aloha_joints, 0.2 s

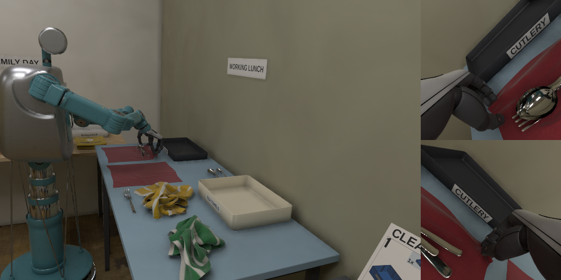R joints 69 14 -82 80 29 -72 72, 568 -30 35, 0 0 -100, 100 0 0, 0, tips 15 40 125, 21 49 125, 5 49 125. L joints 35 26 -32 93 18 -72 32, 562 217 15, 0 0 -100, -100 0 0, 29, tips 15 -24 125, 21 -67 125, 4 -67 125. Torso joints 344. Base. Camera 160 -1744 551, 38 89 -24, 92 -38 5
[0.607, 0.451, -0.559, 1.620, 0.310, -1.263, 0.554, 0.30, 0.015, -0.024, 0.125, 0.021, -0.067, 0.125, 0.004, -0.067, 0.125, 1.197, 0.241, -1.434, 1.390, 0.511, -1.259, 1.252, 0.00, 0.015, 0.040, 0.125, 0.021, 0.049, 0.125, 0.005, 0.049, 0.125, 0.344, 0.000, 0.000, 0.000]

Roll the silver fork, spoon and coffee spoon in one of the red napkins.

[0.606, 0.450, -0.562, 1.612, 0.310, -1.260, 0.553, 0.21, 0.015, -0.029, 0.125, 0.021, -0.062, 0.125, 0.004, -0.062, 0.125, 1.198, 0.240, -1.434, 1.388, 0.511, -1.259, 1.251, 0.00, 0.018, 0.069, 0.112, 0.019, 0.030, 0.116, 0.005, 0.041, 0.120, 0.344, 0.000, 0.000, 0.000]
